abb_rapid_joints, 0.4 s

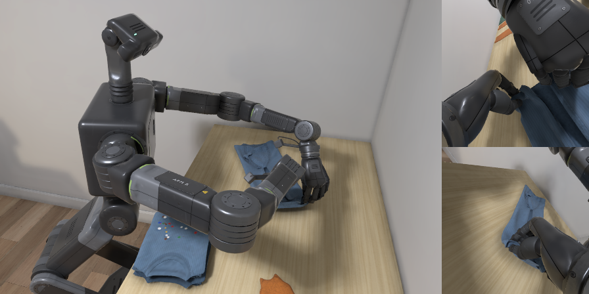R joints 97 41 -104 99 117 -49 -49, 451 -84 59, 0 0 -100, -5 100 0, 0, tips 15 39 125, 22 53 126, 3 53 126, -12 47 121, -28 49 110. L joints 84 3 -80 48 102 -63 -48, 581 -85 59, 0 0 -100, -6 100 0, 1, tips 15 -35 125, 21 -51 126, 7 -51 126, -13 -47 122, -27 -49 109. Torso joints 242. Base. Camera 236 -894 791, 6 84 -54, 100 -8 -1
T_ROB_R: MoveAbsJ [97.0,41.2,-104.2,98.9,116.8,-49.0,-48.5], vmax, fine, tool0;
T_ROB_R: g_MoveTo 0.0;
T_ROB_R: Set_thumb [15.5,38.6,124.9];
T_ROB_R: Set_index [21.9,53.5,126.4];
T_ROB_R: Set_middle [3.0,52.5,125.9];
T_ROB_R: Set_ring [-12.4,47.3,121.5];
T_ROB_R: Set_little [-28.0,48.8,109.6];
T_ROB_L: MoveAbsJ [84.1,2.8,-79.6,48.4,101.9,-63.3,-48.4], vmax, fine, tool0;
T_ROB_L: g_MoveTo 0.7;
T_ROB_L: Set_thumb [15.4,-35.1,124.8];
T_ROB_L: Set_index [21.4,-50.9,125.8];
T_ROB_L: Set_middle [6.8,-50.6,126.1];
T_ROB_L: Set_ring [-12.8,-47.0,121.6];
T_ROB_L: Set_little [-27.1,-49.1,109.4];
Set_torso [242.2];
Set_base [0.0,0.0,0.0];

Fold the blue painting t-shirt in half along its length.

T_ROB_R: MoveAbsJ [97.3,43.6,-104.8,98.9,118.4,-49.7,-51.5], vmax, fine, tool0;
T_ROB_R: Set_thumb [20.0,77.9,103.3];
T_ROB_R: Set_index [18.7,30.3,115.2];
T_ROB_R: Set_middle [4.9,41.1,120.2];
T_ROB_R: Set_ring [-12.2,47.4,122.0];
T_ROB_R: Set_little [-27.5,49.2,109.6];
T_ROB_L: MoveAbsJ [83.6,-0.4,-78.6,44.3,102.3,-62.8,-49.9], vmax, fine, tool0;
T_ROB_L: g_MoveTo 0.0;
T_ROB_L: Set_thumb [20.0,-74.3,104.7];
T_ROB_L: Set_index [18.5,-29.5,115.6];
T_ROB_L: Set_middle [4.9,-38.1,119.4];
T_ROB_L: Set_ring [-12.7,-46.8,121.6];
T_ROB_L: Set_little [-27.1,-49.0,109.4];
Set_base [-0.1,0.1,0.0];
